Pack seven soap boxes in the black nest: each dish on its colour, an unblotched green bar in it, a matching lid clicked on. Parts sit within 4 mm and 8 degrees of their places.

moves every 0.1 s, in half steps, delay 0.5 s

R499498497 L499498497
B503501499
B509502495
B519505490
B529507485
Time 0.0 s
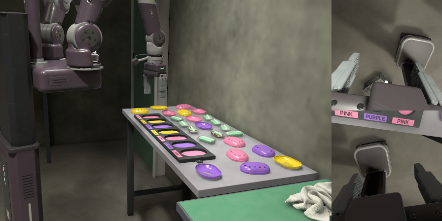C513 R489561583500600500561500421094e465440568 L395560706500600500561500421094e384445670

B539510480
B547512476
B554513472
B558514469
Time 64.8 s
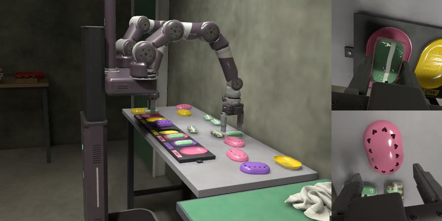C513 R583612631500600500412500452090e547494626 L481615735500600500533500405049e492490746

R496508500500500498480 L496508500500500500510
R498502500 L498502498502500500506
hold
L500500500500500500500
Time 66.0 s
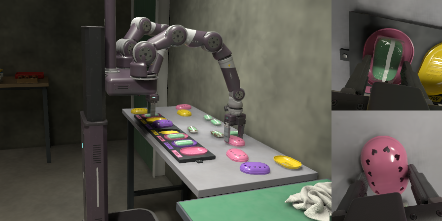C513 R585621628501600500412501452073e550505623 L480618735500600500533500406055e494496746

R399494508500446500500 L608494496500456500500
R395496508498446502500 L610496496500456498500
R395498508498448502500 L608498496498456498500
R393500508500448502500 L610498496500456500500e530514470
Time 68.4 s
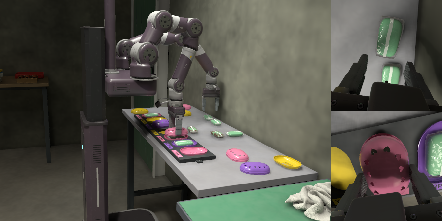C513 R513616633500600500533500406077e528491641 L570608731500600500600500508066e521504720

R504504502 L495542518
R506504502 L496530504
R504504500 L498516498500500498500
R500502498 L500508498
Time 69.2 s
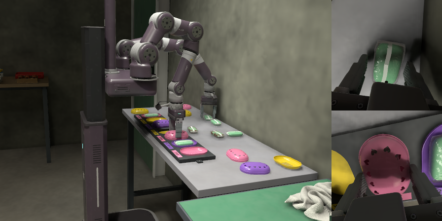C513 R514619633500600500533500406077e529494642 L569622739499600500600501505066e521516725

R498500500500500500509
hold
hold
R502486500 L498488500
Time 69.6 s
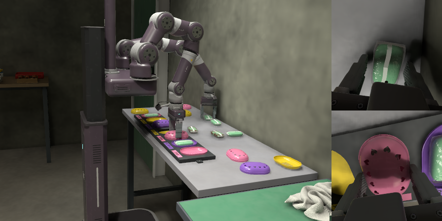C513 R514619633500600500533500406077e530495642 L569623739500600500600500505066e521517725

R508464500 L498472498500500500496
R508458500500500500460 L500456498
R502476500500500500460 L498446498
R498498500500500500487 L498448500
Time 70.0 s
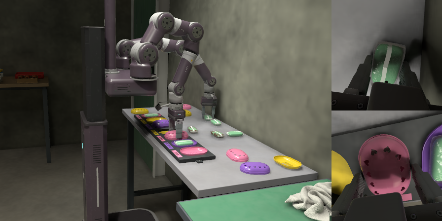C513 R514619633500600500533500406086e530495642 L569623739500600500600500505049e521517725

R498514500 L498458500
R498522500 L500470500
R498524500 L500480500
R498526498 L500488500
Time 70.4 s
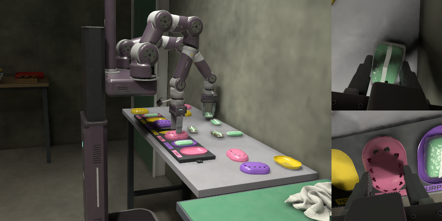C513 R515613634500600500533500406046e528488640 L569617739500600500600500505049e521513725

hold
R498526498
hold
hold
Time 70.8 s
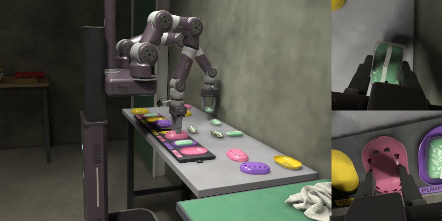C513 R515615634500600500533500406044e528489640 L569609739500600500600500505049e520506725

hold
hold
L500496496
hold
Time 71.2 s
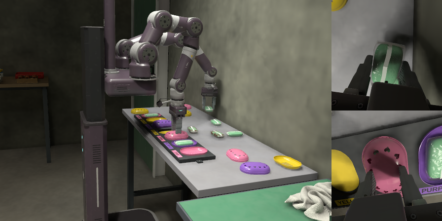C513 R515615634500600501533501406044e529490640 L569609739500600500600500505049e520505725

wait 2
R500500498 L475498489500516500500
R502476500 L445498479500534500500
R512468503 L418494467500544500500
R526474507500502498511 L398492462500544500500
R553488517500504498500 L388496460500546502500
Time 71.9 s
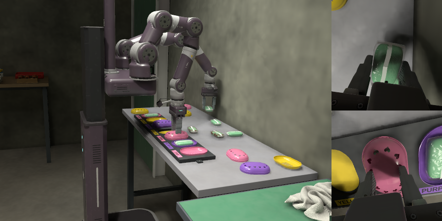C513 R515615634500600501533501406044e529490640 L569608739500600500600500505049e520505724

R577496524500504500521 L388498460500546502500
R593498529498504500500 L390500460498546502500
R598496532500504500500 L392500460498546502500
R598496534500504500500 L390500460500546502500
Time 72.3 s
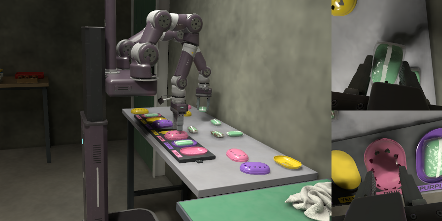C513 R517611634500600500533500406044e527485639 L557608734501600500598499481049e517497723

R596496529500504500500 L390498460500546502500
R598498530500504498500 L388498460500546502500
R598498532500504498500 L388500460500546502500
R598498532500504498500 L390506460500546502500
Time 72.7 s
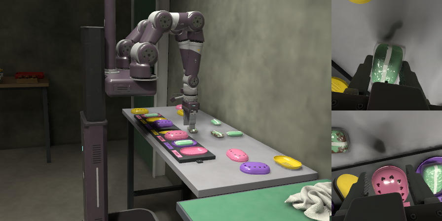C513 R536610640500600500530500405066e530483638 L532608725501600500585499447049e510485719

R598498532502504498500 L394510462500546502500
R598500532502504498500 L412506467498542500500
R594500529500504498500 L435504476498536500500
R577500524500504498500 L465518488500522502500
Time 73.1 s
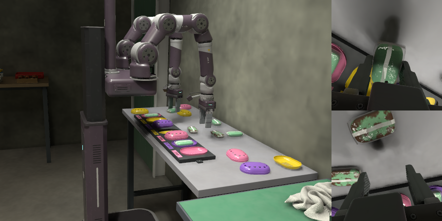C513 R554610646500600500528500404066e534485638 L512608718501600500566500425049e506482717

R555498517 L486532495
R530498510 L496526500500500500500
L498510500
R498500500
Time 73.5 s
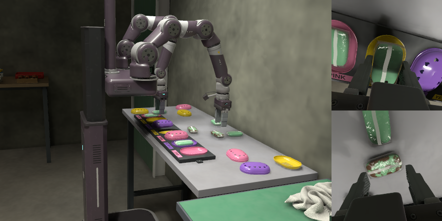C513 R575610652499600500525500403066e540492639 L492610710501600500539500408049e504484712

hold
hold
hold
hold
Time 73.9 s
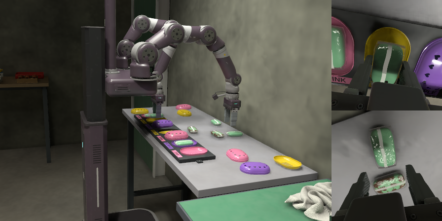C513 R586610656500600500523500403066e544498640 L490615710500600500533500406049e506491712

L498500502
hold
hold
hold
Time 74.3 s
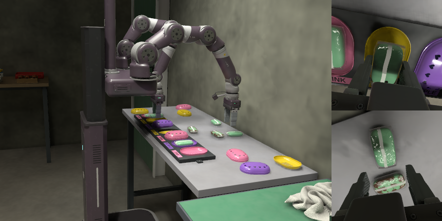C513 R585610656500600500523500403066e544498640 L489615710500600500533500406049e506491711

R518520503
R538542508 L498500500
R540552508 L500512500
R530550508500500500500 L502524500500498500500
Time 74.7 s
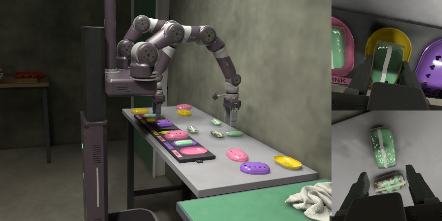C513 R585610656500600500523500403066e544498640 L489615710500600500533500406049e506491712

R516540503 L500526500
R506530502 L498522500
R500516500 L498514500
R498508500 L498506500
